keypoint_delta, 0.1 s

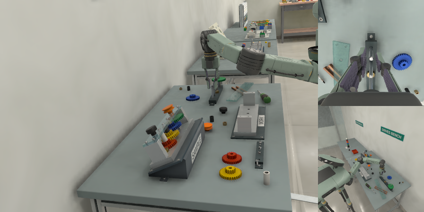R 223 471 1638, 0 100 0, -95 0 30, 22. Base. Camera 568, -4 32 95, 99 11 0

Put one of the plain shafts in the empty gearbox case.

R500515500500500500500500500 B500500500
